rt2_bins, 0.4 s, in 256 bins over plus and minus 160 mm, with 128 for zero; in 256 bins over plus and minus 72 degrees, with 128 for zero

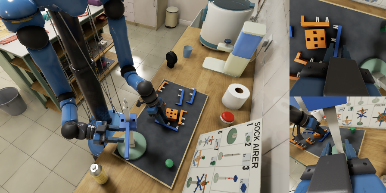R 569 -146 1152, 63 73 -26, 76 -65 -1, 45. L 616 89 1085, 47 17 -87, 34 -94 0, 28. Base. Camera 896 -298 1832, -48 43 -76, 68 74 0

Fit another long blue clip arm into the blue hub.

0 133 135 125 127 128 128 134 130 129 116 128 128 129 180 128 128 128
